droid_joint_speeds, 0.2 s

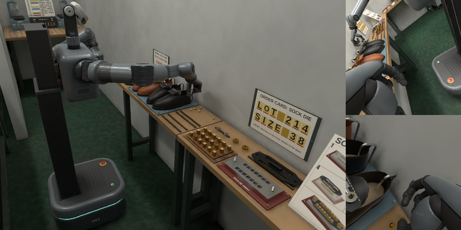R joints 78 81 -83 107 83 -41 22, 639 -242 853, 0 0 -100, 89 45 0, 12, tips 17 27 107, 26 66 109, 6 44 75, -13 40 66. L joints -43 55 62 129 120 -104 -67, 250 440 876, 2 0 -100, -21 98 0, 45, tips 17 -4 124, 27 -88 125, 6 -44 75, -13 -40 66. Torso joints 508. Base. Camera -140 -1425 1485, 42 77 -48, 88 -47 3

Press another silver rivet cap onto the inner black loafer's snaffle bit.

[-0.17, -0.08, -0.24, -0.16, -0.15, 0.37, -0.06, 0.88, 0.000, 0.000, 0.000, 0.000, 0.000, 0.000, 0.000, 0.000, 0.000, 0.000, 0.000, 0.000, -0.01, -0.01, -0.01, 0.00, -0.01, 0.00, -0.01, 0.53, 0.000, 0.000, 0.000, 0.000, 0.000, 0.000, 0.000, 0.000, 0.000, 0.000, 0.000, 0.000, 0.006, 0.000, 0.000, 0.00]
